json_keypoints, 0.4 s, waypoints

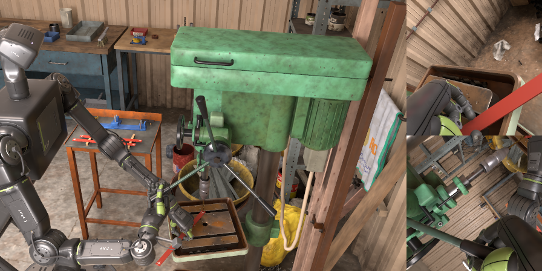R 493 -128 1042, -8 63 77, 28 76 -59, 0, tips 17 52 119, 20 59 125, 4 42 121, -12 46 120, -28 50 109. L 558 -33 696, 1 5 -100, -89 45 1, 7, tips 17 -31 106, 18 -62 109, 6 -45 63, -10 -43 56, -22 -42 51. Base. Camera 634 -1088 1864, -1 84 -54, 100 4 4
{"right": {"points": [502.5, -203.5, 949.6, 490.2, -135.1, 1047.9, 495.8, -120.0, 1036.1], "thumb": [16.5, 52.5, 119.3], "index": [20.2, 59.4, 125.2], "middle": [4.2, 42.4, 121.2], "ring": [-12.1, 45.5, 119.5], "little": [-27.8, 49.9, 108.7]}, "left": {"points": [557.0, -37.9, 815.4, 546.3, -26.4, 695.7, 570.7, -38.6, 695.4], "thumb": [17.0, -31.0, 106.5], "index": [17.8, -61.6, 108.5], "middle": [6.4, -44.8, 62.8], "ring": [-9.8, -42.9, 55.9], "little": [-22.1, -41.9, 50.6]}, "base": [0.0, 0.0, 0.000]}

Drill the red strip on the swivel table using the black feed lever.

{"right": {"points": [505.8, -206.9, 939.9, 493.6, -138.3, 1038.2, 499.3, -123.2, 1026.3], "thumb": [19.0, 73.9, 106.7], "index": [19.8, 39.8, 117.2], "middle": [4.9, 40.7, 120.4], "ring": [-12.1, 45.3, 119.4], "little": [-27.8, 50.9, 108.7]}, "left": {"points": [557.8, -37.6, 814.0, 550.3, -27.7, 694.2, 568.2, -36.6, 694.1], "thumb": [17.1, -35.0, 104.5], "index": [18.8, -54.1, 105.0], "middle": [6.4, -44.8, 63.2], "ring": [-9.9, -42.7, 56.1], "little": [-21.7, -41.6, 51.2]}}
